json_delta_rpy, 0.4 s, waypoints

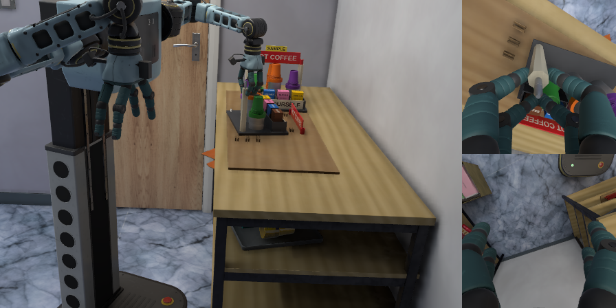R 319 -410 309, 0 0 -100, 0 100 0, 112, tips 19 -66 131, 19 66 131, -19 66 131, -19 -66 131. L 311 421 173, 0 0 -100, -74 67 0, 16, tips 19 15 130, 19 -17 131, -19 -5 130, -19 4 130. Base. Camera 800 -1176 619, -30 87 -39, 94 35 6

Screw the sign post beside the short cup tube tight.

{"right": {"position": {"x": 0.4, "y": 0.0, "z": -0.1}, "thumb": {"thumb_x": 0.0, "thumb_y": 0.1, "thumb_z": 0.0}, "index": {"index_x": 0.0, "index_y": -0.1, "index_z": 0.0}, "middle": {"middle_x": 0.0, "middle_y": -0.1, "middle_z": 0.0}, "ring": {"ring_x": 0.0, "ring_y": 0.1, "ring_z": 0.1}}, "left": {"position": {"x": 6.1, "y": -15.6, "z": 0.2}, "rotation": {"roll": -0.2, "pitch": 0.1, "yaw": -53.8}, "grip": 0.01, "thumb": {"thumb_x": -0.1, "thumb_y": -21.6, "thumb_z": -11.1}, "index": {"index_x": 0.0, "index_y": 33.4, "index_z": -19.7}, "middle": {"middle_x": 0.0, "middle_y": 29.0, "middle_z": -21.3}, "ring": {"ring_x": 0.0, "ring_y": -29.0, "ring_z": -22.2}}}
